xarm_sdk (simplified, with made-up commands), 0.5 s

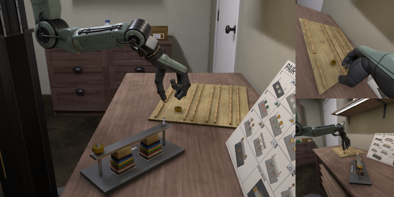R 540 35 97, 0 -1 -100, 81 59 0, 35, tips 20 29 148, 30 83 150, 8 83 150, -14 48 80. Base. Camera 737 -925 452, -27 90 -35, 96 28 -2
arm.set_servo_cartesian([539.7, 35.2, 96.8, -180.0, 0.4, 125.8])
arm.set_gripper_position(262)
arm.move_thumb(19.7, 28.8, 148.2)
arm.move_index(30.4, 83.4, 150.1)
arm.move_middle(8.3, 83.3, 149.9)
arm.move_ring(-13.8, 48.2, 80.0)
base.move(0.0, 0.0, 0.0)

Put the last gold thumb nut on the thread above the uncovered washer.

arm.set_servo_cartesian([550.3, 80.3, 80.4, -180.2, 0.1, 147.0])
arm.set_gripper_position(265)
arm.move_thumb(19.8, 28.5, 148.2)
arm.move_index(30.3, 83.6, 150.1)
arm.move_middle(8.3, 82.9, 149.6)
arm.move_ring(-13.8, 48.2, 80.1)
